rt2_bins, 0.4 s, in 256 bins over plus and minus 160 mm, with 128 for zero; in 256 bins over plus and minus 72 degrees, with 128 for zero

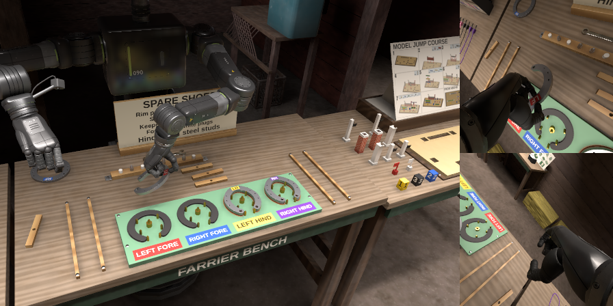R 519 -360 301, 0 0 -100, 94 34 0, 19, tips 17 23 107, 17 71 108, 6 44 74, -10 40 66, -21 39 59. L 440 -46 132, 16 39 -91, 38 82 42, 7, tips 18 -31 107, 18 -63 109, 6 -45 63, -10 -43 56, -22 -42 51. Base. Camera 1362 -300 920, -72 37 -59, 40 91 7

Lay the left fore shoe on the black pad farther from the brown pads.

0 128 128 128 128 128 128 206 128 128 128 128 128 128 128 128 128 128 128 128 128 128 128 135 118 128 128 128 175 255 128 128 128 128 128 128 128 128 128 128 128 128 128 128 128 128 128 128
